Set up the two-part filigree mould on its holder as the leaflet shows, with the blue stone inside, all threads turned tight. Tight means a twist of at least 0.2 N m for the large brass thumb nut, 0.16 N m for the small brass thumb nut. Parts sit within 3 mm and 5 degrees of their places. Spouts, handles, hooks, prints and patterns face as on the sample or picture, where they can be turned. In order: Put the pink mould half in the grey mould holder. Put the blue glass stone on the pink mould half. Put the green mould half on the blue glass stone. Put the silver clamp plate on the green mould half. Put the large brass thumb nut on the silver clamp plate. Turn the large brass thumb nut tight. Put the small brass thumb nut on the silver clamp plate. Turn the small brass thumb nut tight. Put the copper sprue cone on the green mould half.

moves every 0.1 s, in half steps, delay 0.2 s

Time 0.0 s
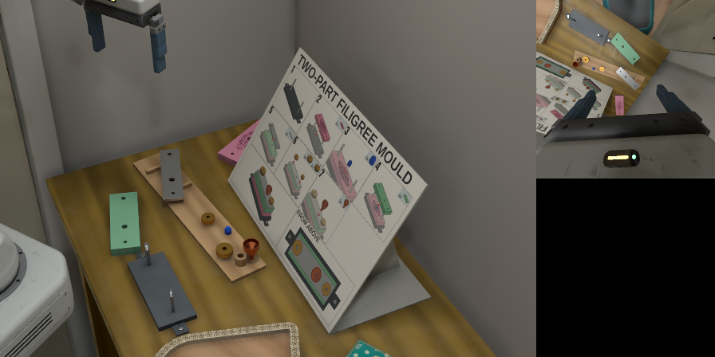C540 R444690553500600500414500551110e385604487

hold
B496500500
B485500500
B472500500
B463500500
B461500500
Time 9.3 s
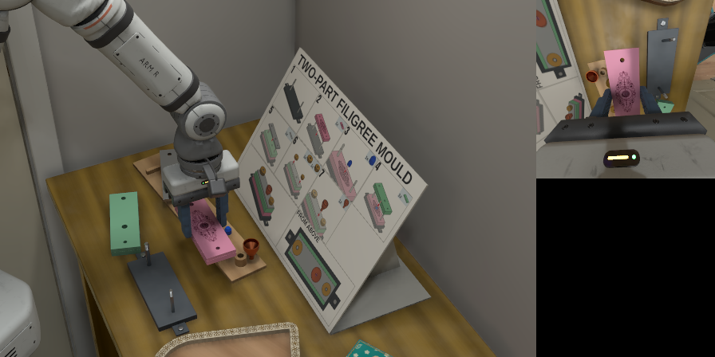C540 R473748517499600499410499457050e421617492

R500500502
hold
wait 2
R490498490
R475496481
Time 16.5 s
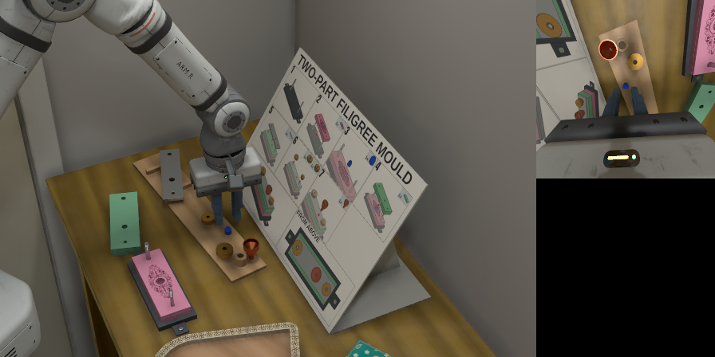C540 R481761536500600500405500468021e433629506

R500516500498486500500
R500532500498472500500
R500536500498476500500
R500528500
R500514498
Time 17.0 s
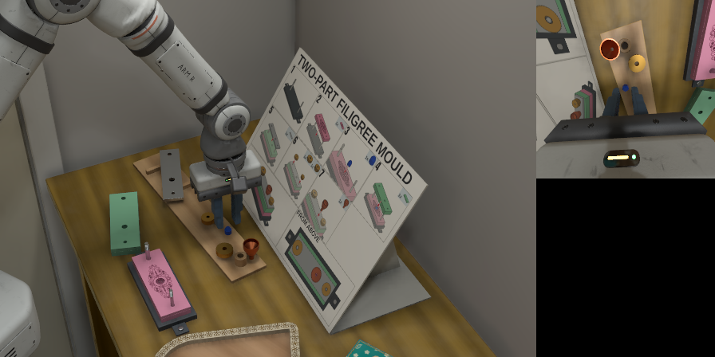C540 R481763536500600500409499459021e435631507

hold
R500500500
hold
hold
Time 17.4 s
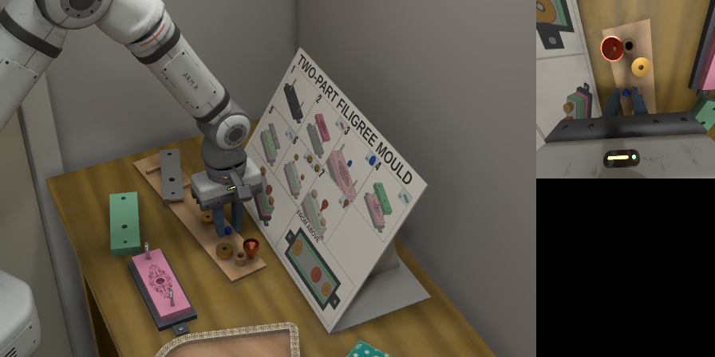C540 R481767536500600499410499455021e436633508

R500500500500500500495
hold
hold
R500500500500500500495
hold
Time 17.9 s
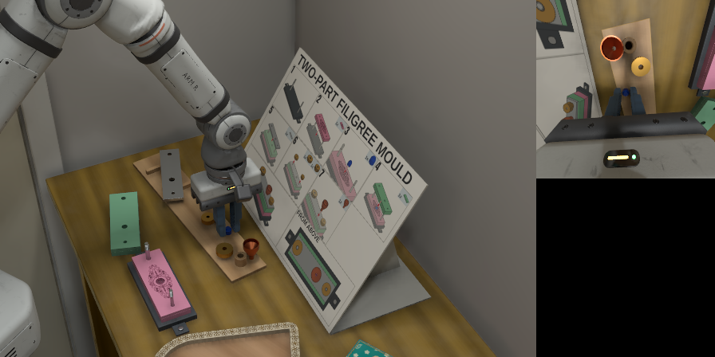C540 R481767536500600499410499455016e436633508

R500500500500500500497
hold
R500500498502500500497
R500500498502500500497
R500500498500500500497
R500500500500500500497
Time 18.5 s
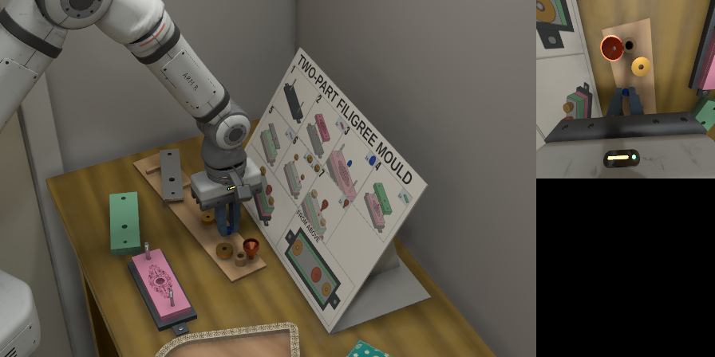C540 R481767536500600500410500455012e436633508

R500500502500500500497
R500500500500500500497
R500496500500500500497
R500482500500500500497
R497466495500504500497
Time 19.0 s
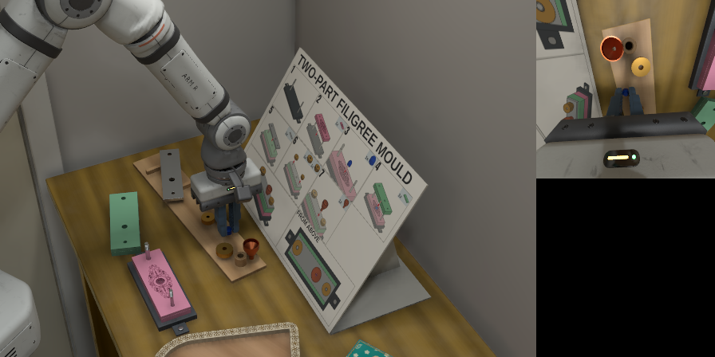C540 R481767536500600500411500455012e436633508

R481450478500518500497
R463446453500534500497
R443460431500550500497
R435482418500560500500
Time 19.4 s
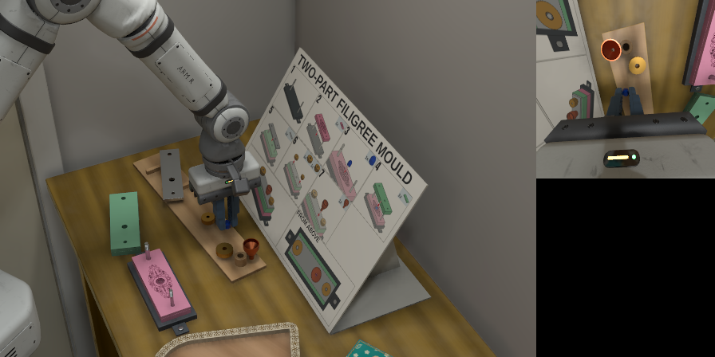C540 R480762534500600500409500459012e433629505

R429496413500564500500
R429500411500564500500
R430504415500560500500
R438510426500552500497
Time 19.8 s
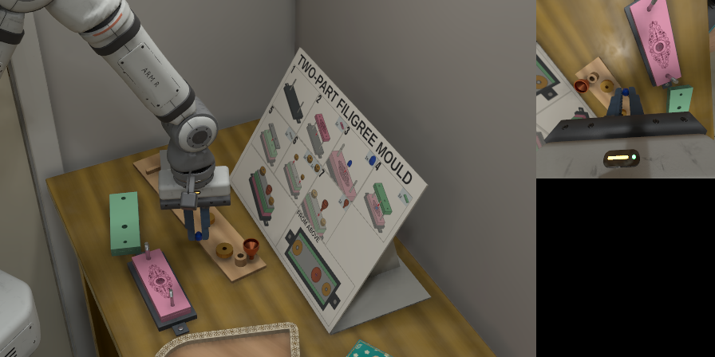C540 R468757519500600500400500497012e424619496

R458518448500534502497
R475522469500516502497
R491520488498504500497
R497514497
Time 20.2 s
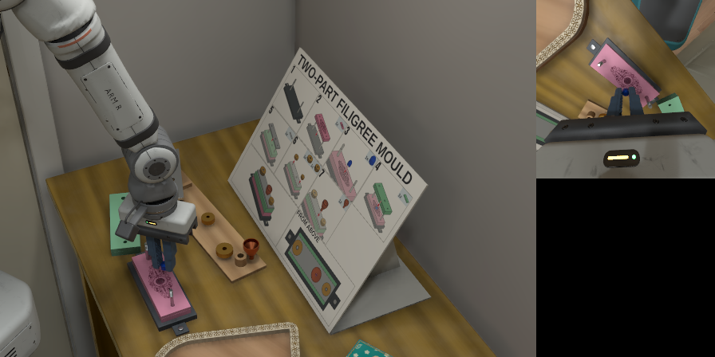C540 R456758504501600501405500532012e420616489

R500506500500500500497
R500502500500500500497
R500500500500500500497
hold
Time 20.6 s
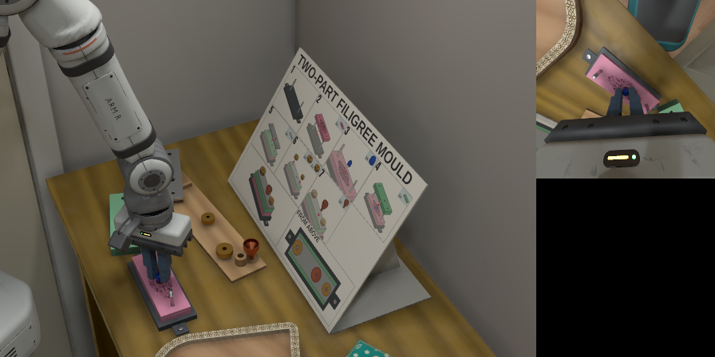C540 R455761503500600500406500534012e422617489

R500500500500500500497
R500500500500500500497
R500500500500500500497
R500500500500500500497
R500498500500500500497
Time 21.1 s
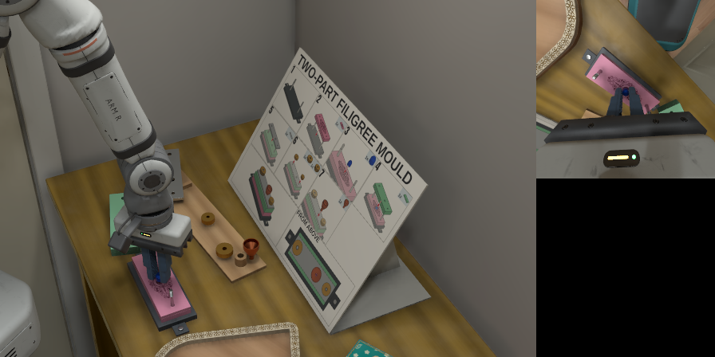C540 R455762503500600500406500534012e422617489

R500498500500500500497
R500500500500500500497
R500502500500500500497
R500504500500500500497
R500508500500500500497
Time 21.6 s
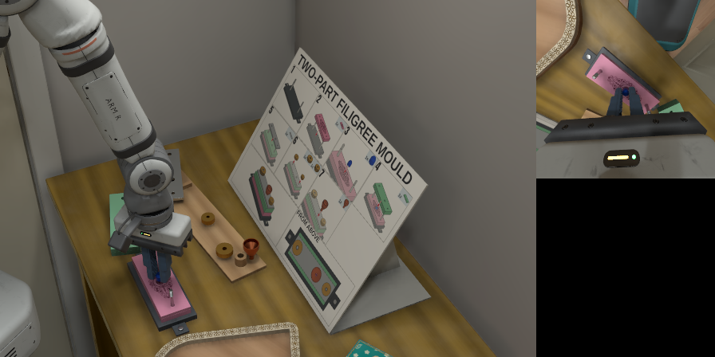C540 R455761503500600500406500534012e422617489

R500514500500500500497
R500514500500500500497
R500508500500500500497
R500500500500500500497
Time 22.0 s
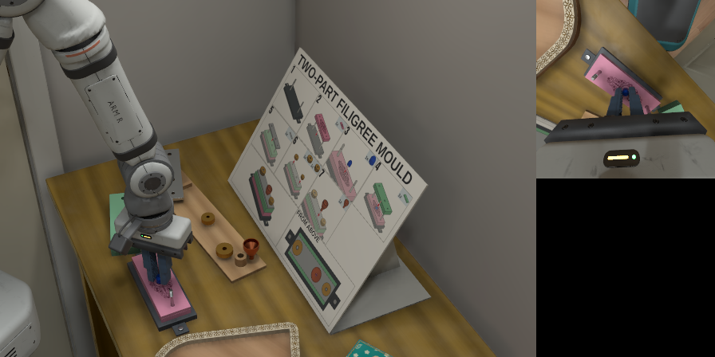C540 R455763503500600500406500534012e424618490

R500500500500500500497
R500500500500500500497
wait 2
R500500500500500500510
R500500500500500500508
hold
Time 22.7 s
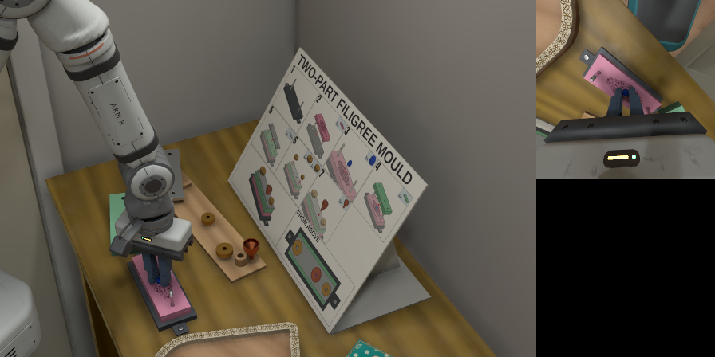C540 R455764503500600500406500534012e425618490

hold
hold
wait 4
R500484500500500500540
R498464502500498500540
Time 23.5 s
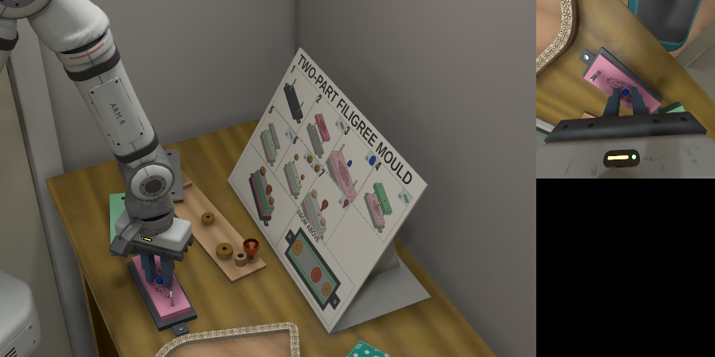C540 R455764503500600500406500534020e425618490

R491442516500492500540
R482434537500484500533
R470448566500476500500
R460472585500470500500
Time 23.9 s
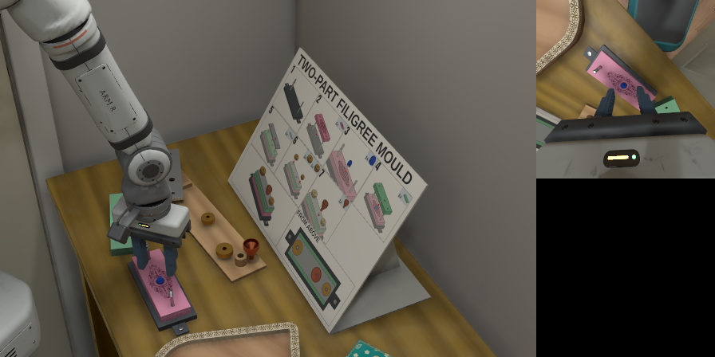C540 R454756505500600500405500531044e418615489

R452490597500468500500
R450498599500466500500
R451504601500466502500
R452512599500468502500
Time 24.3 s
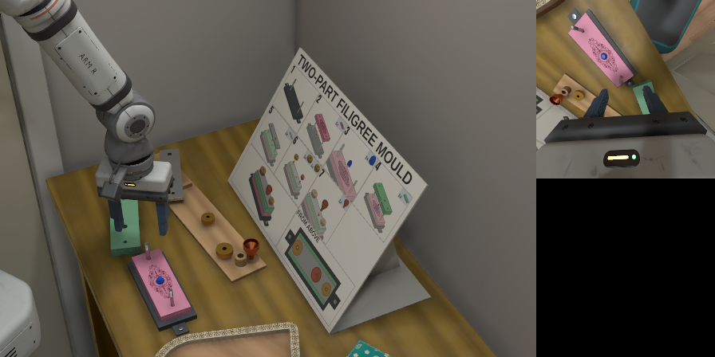C540 R446750521501600500401501511063e408612493

R460530585500472502500
R467548563502476502500
R481552535502484502500
R493544514
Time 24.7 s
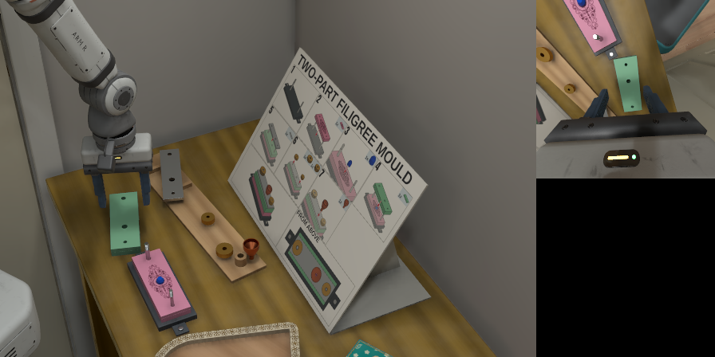C540 R436754539500600499401500490063e406614503

R498524502
hold
R500500500500500500500
hold
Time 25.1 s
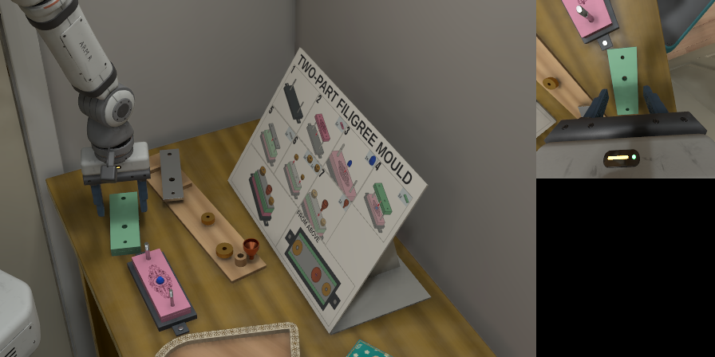C540 R435761542500600500401500485063e410619512

hold
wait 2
R500512500
R502522500
R502528500
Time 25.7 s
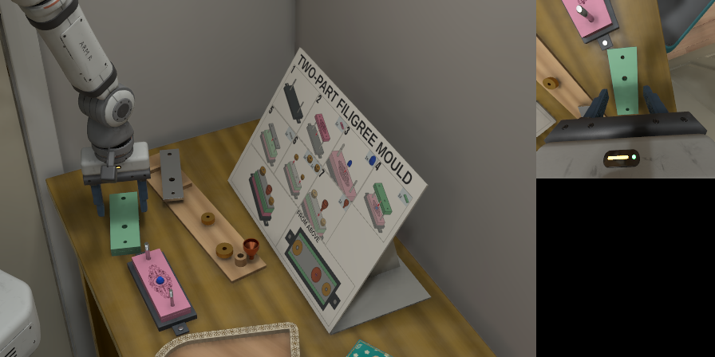C540 R435761542500600500401500485063e410619512

R502526500
R498524498
R500518500
R500510500
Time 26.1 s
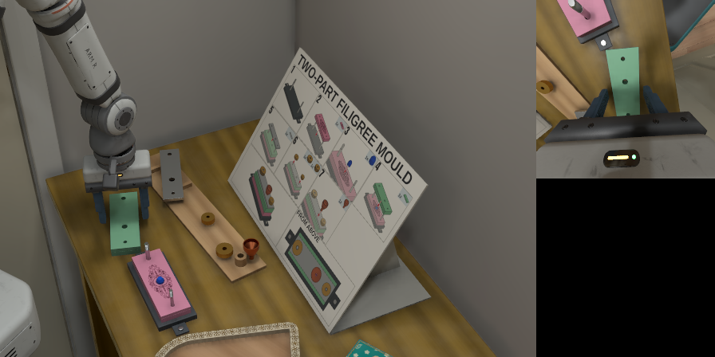C540 R435766542500600500401500485063e413622515

hold
hold
hold
R500500500500500500460
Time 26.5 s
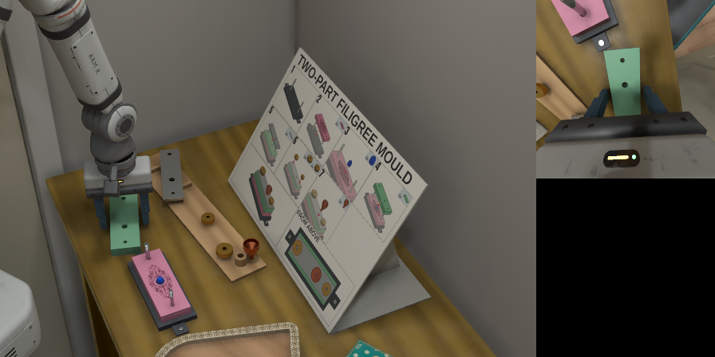C540 R435769542500600500401500485063e415623517

R500500500500500500460
R500500500500500500460
R500498500500500500460
R500498500500500500460
R500498500500500500490
R500500500500500500490
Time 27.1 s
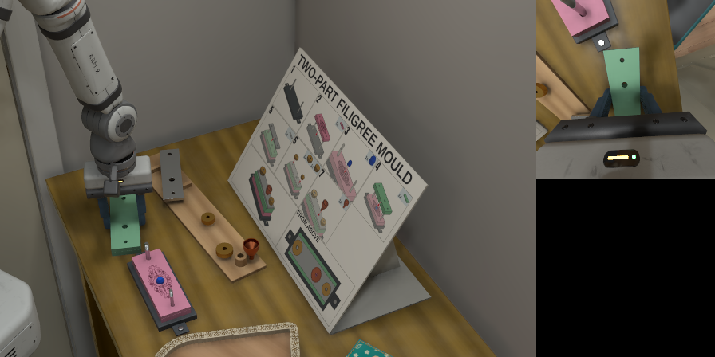C540 R435769542500600500401500485050e415623517

R500500500500500500490
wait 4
R500482500
R500464498
R501436496500496500500
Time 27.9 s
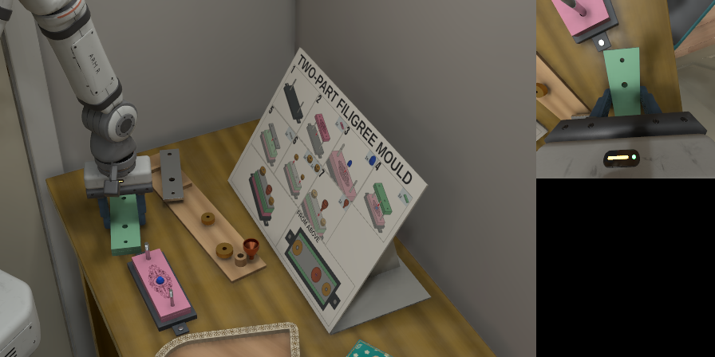C540 R435769542500600500401500485050e415623517

R504418489500492500500
R515416468500486500500
R528430441500484500500
R541458417500482500500
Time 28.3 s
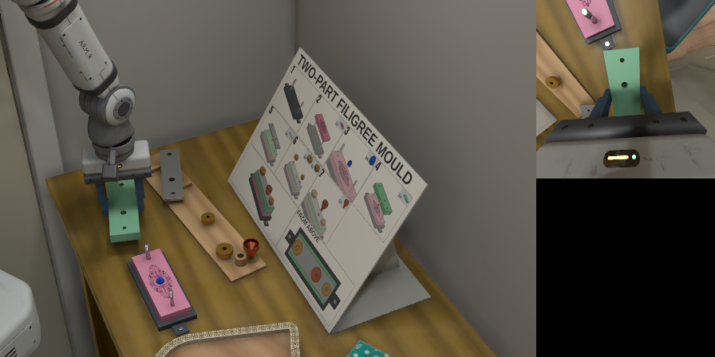C540 R436758541500600500402500482050e408617509

R546482406498482500500
R548498401498480500500
R548500401498480500500
R546502404498482500500
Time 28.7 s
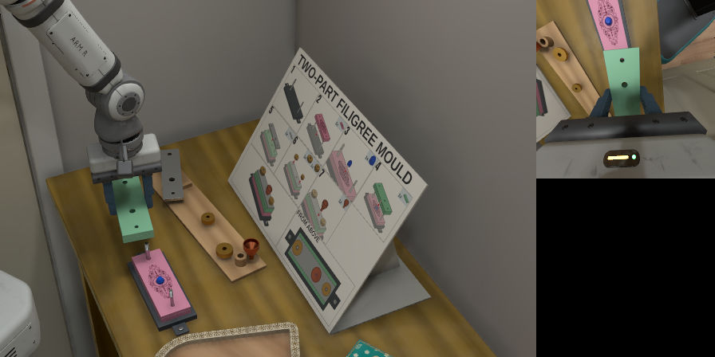C540 R443748527499600501404500471050e405611495

R542504411498486500500
R534510431498490500500
R522512454
R511512477
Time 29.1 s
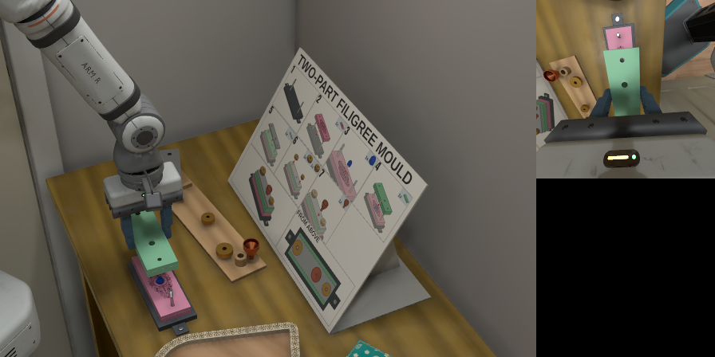C540 R452748509499600500409499459050e409611487

R504510491
R502510498
R500508500
R500506500
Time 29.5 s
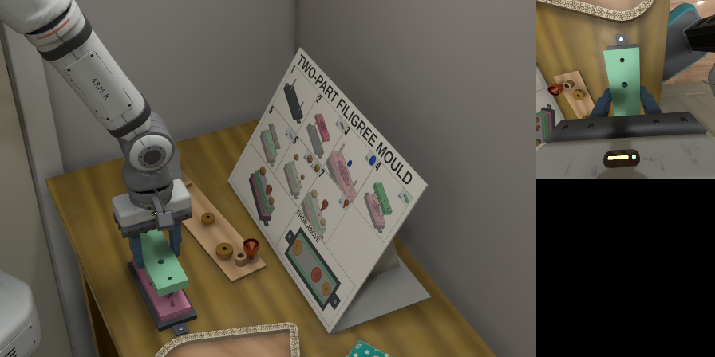C540 R455751502499600500410499457050e412612485

hold
hold
hold
hold
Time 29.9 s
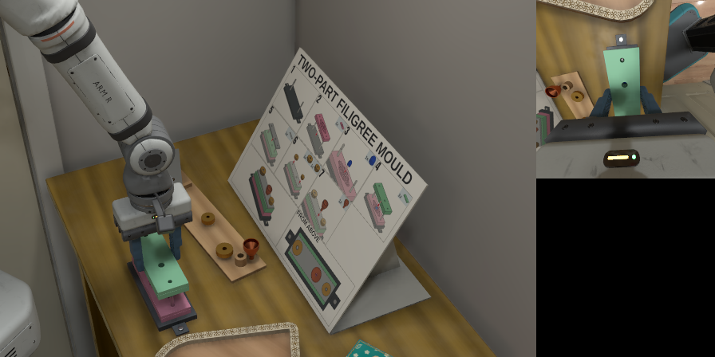C540 R455752502499600499410499457050e414612486

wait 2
R500498502
R499498504
R499502504
R498506502
R500514500
R500522498
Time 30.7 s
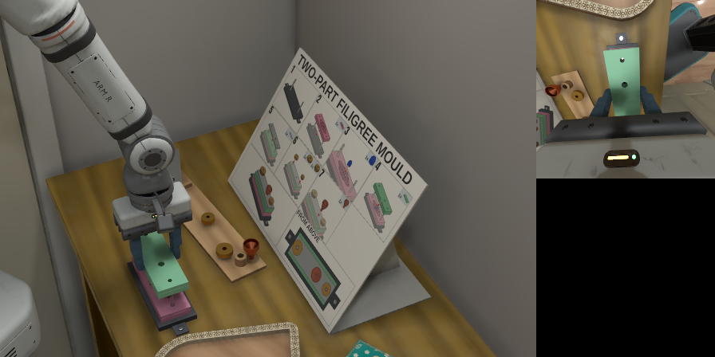C540 R455753503499600499410499457050e414613486

R500524498
R500520500
hold
R500504500
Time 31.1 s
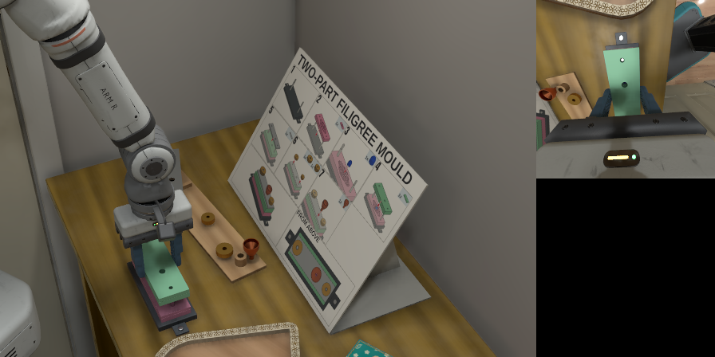C540 R455757503499600499410499457050e418614488

hold
hold
hold
R500510500
R498520500
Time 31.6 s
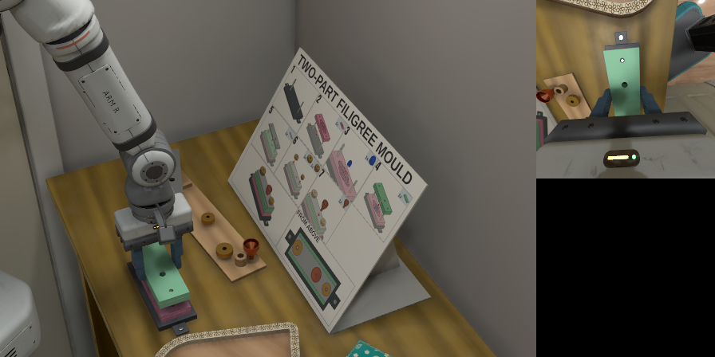C540 R455758503499600499410499457050e419615488

R498524500
R500518500
R500510500
hold
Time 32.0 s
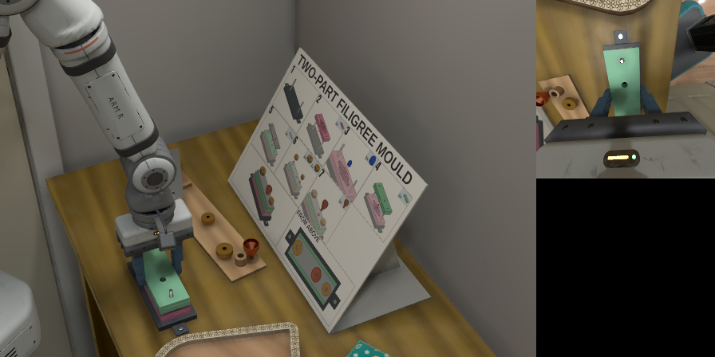C540 R455762503499600499410499457050e422617490

hold
R500502500500500500510
hold
hold
hold
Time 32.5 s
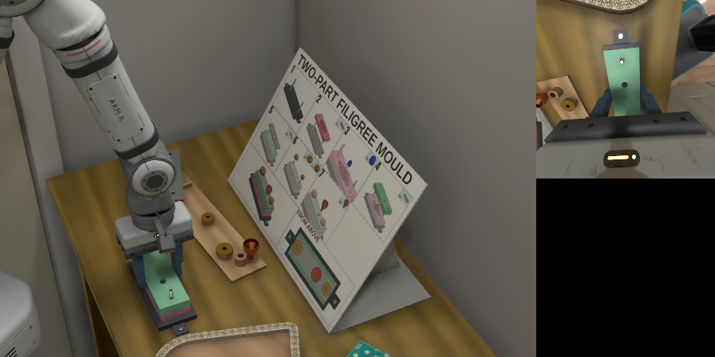C540 R455762503499600500410499457050e423618490

hold
hold
R500482500500500500489
R501462504
R499442521500502500500
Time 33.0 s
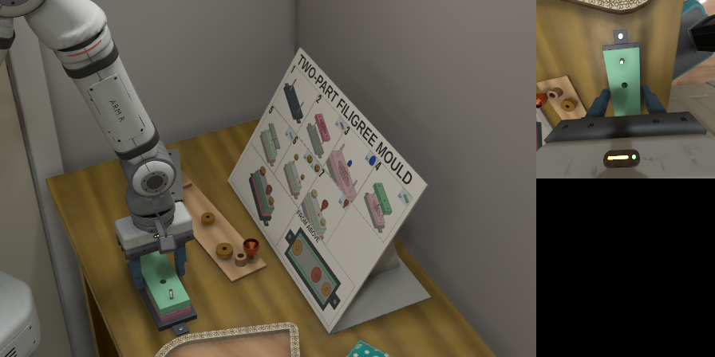C540 R455763503499600500410499457060e424618490

R500434545500504500500
R499450578500510500500
R500472600500512500500
R499492613500514500500
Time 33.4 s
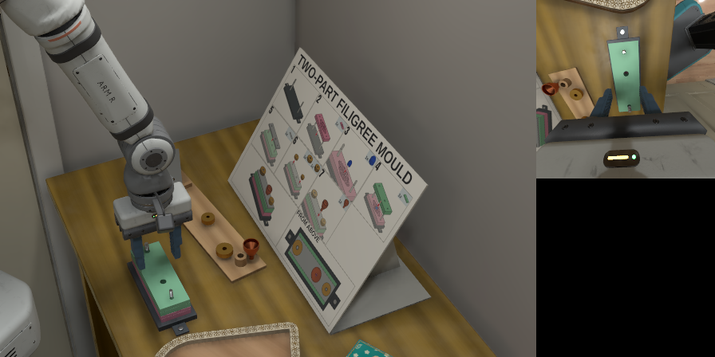C540 R455753507499600500409499459049e414613489

R499498615502514500500
R497502613502514500500
R499502615502514500500
R499502615500514500500
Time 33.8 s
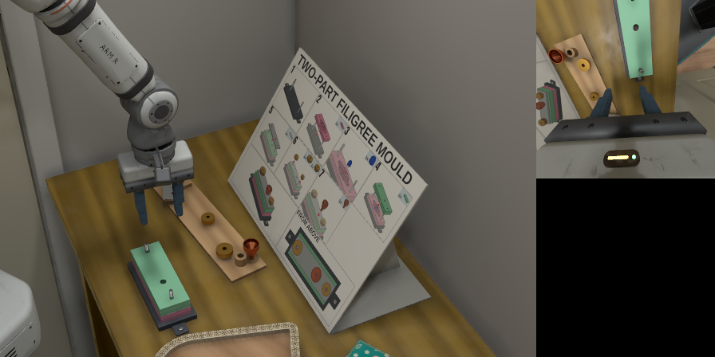C540 R454749528500600499406499467049e412614497

R499500615502514500500
R499502613502514500500
R500508611502514500500
R499528597500512500500
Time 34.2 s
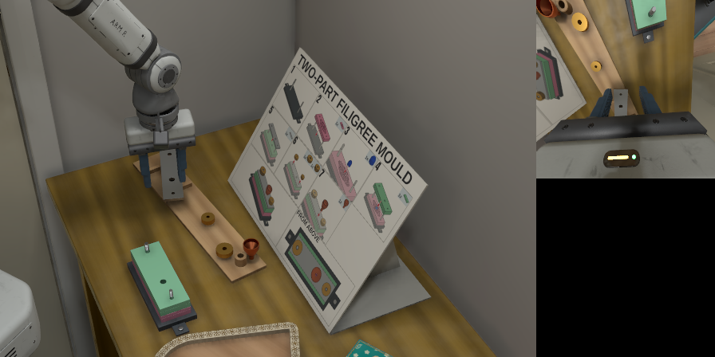C540 R454749551500600499403500476049e413619509

R499548576502510500500
R499552543
R500542518
R500524502
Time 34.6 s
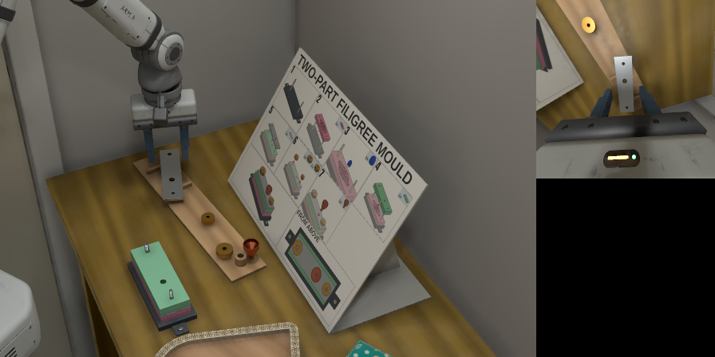C540 R453754570500600499401500485049e416627521

R502508500500500500500
R502500498
hold
R500500498
